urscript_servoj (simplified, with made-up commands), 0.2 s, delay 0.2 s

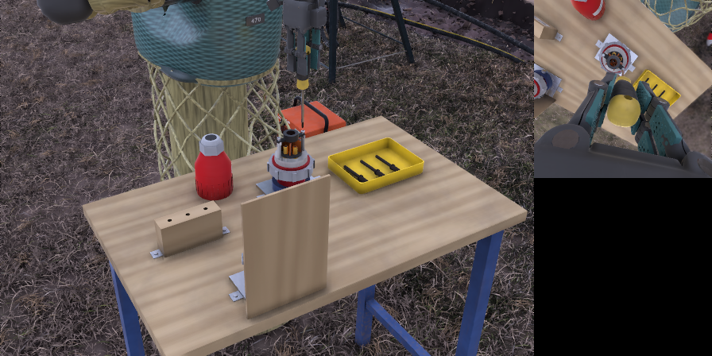R joints 109 47 87 118 -73 -94 -124, 617 -136 331, -1 1 -100, -26 97 1, 31. Torso joints 729. Base. Camera 1723 -943 913, -71 45 -54, 55 84 -2
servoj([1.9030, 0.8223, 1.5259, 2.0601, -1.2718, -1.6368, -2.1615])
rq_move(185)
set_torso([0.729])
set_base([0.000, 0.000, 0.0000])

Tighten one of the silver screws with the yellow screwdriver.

servoj([1.8951, 0.8228, 1.5360, 2.0591, -1.2741, -1.6434, -2.3132])
rq_move(206)
set_base([0.000, 0.000, 0.0003])
